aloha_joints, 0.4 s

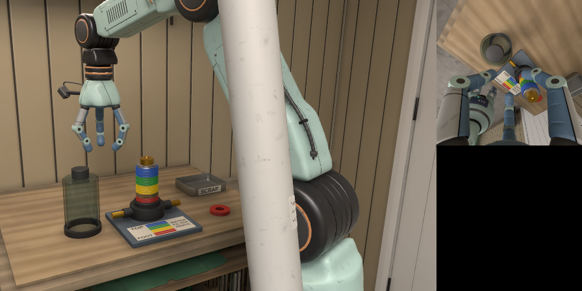R joints 8 15 82 1 72 89, 494 -71 1039, 0 -1 -100, -14 -99 0, 50, tips 0 -33 146, 29 16 147, -29 17 146. Torso joints 190. Base. Camera -232 549 1275, 53 -81 -24, -83 -55 4
[0.146, 0.258, 1.432, 0.024, 1.263, 1.560, 0.35, 0.000, -0.033, 0.146, 0.029, 0.016, 0.147, -0.029, 0.017, 0.146, 0.190, 0.000, 0.000, 0.000]

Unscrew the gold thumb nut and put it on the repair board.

[0.276, 0.208, 1.517, 0.049, 1.235, 2.282, 0.35, 0.000, -0.033, 0.146, 0.029, 0.016, 0.147, -0.029, 0.017, 0.146, 0.190, 0.000, 0.000, 0.000]
